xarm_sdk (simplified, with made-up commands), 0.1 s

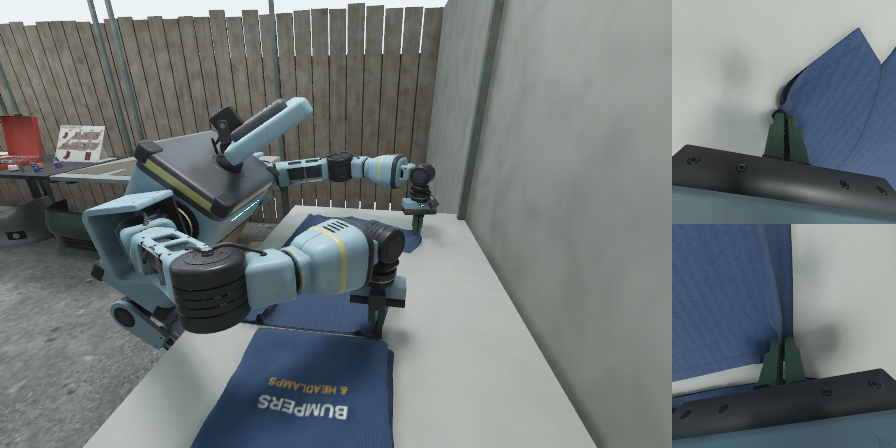R 581 -228 16, 0 0 -100, 100 1 0, 5. L 697 271 28, 0 -1 -100, -98 -21 0, 3. Base. Camera 590 -751 481, -17 90 -39, 98 18 0
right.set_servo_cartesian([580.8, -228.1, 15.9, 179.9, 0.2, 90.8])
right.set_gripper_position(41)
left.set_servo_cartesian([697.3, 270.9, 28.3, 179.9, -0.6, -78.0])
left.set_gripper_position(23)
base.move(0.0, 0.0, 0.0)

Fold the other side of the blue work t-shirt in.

right.set_servo_cartesian([580.5, -228.4, 20.6, 179.6, 0.5, 90.8])
right.set_gripper_position(0)
left.set_servo_cartesian([692.4, 271.7, 46.6, 179.9, -0.6, -78.7])
left.set_gripper_position(0)
base.move(-0.2, 0.0, 0.0)
